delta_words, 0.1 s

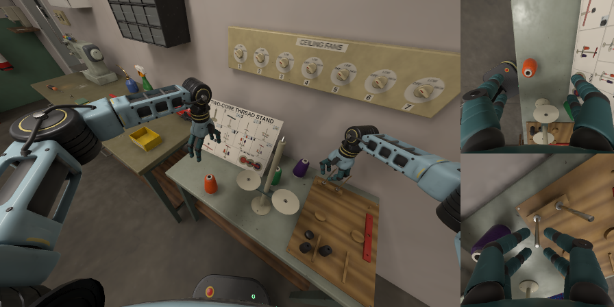R 440 560 394, 0 100 -1, 42 0 -91, 20, tips 19 -18 131, 19 18 131, -19 18 131, -19 -17 131. L -96 426 426, 0 100 -1, 57 1 82, 103, tips 19 60 131, 19 -59 131, -19 -59 132, -19 59 131. Base. Camera 674, 0 74 68, 100 0 0

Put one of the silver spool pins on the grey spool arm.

R right 0 close 9t500504500i500495500m500496500r500505500 L right 0 close 1t500500500i500500500m500500500r500500500
